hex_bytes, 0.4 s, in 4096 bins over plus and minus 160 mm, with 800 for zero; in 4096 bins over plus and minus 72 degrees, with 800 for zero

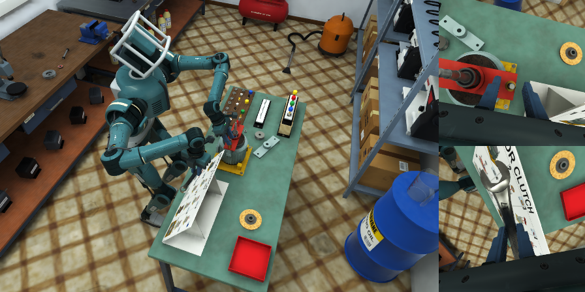R -52 1049 761, 0 100 0, 88 0 -48, 17. L 103 1154 1037, 47 87 -15, -32 1 -95, 38. Base. Camera 2150, 3 76 65, 100 -4 0

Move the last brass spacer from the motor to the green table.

800800800800800800FFF73E805945800800800A79800800800
